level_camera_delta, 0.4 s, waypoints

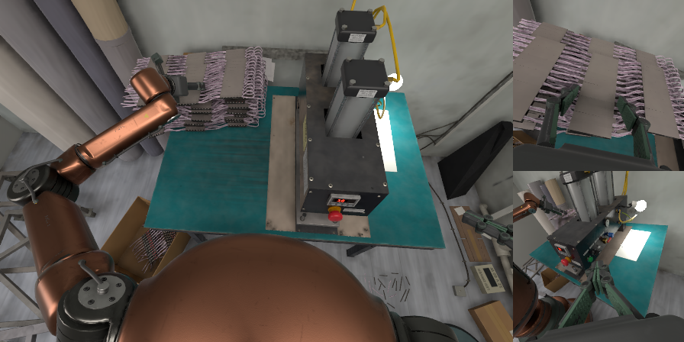R 493 556 162, -51 50 70, 81 0 59, 0. L -246 672 689, 14 70 70, 99 -13 -7, 88. Camera 1638, 0 89 46, 100 0 0

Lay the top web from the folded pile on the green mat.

R499500500500500500501 L504466484501500500497
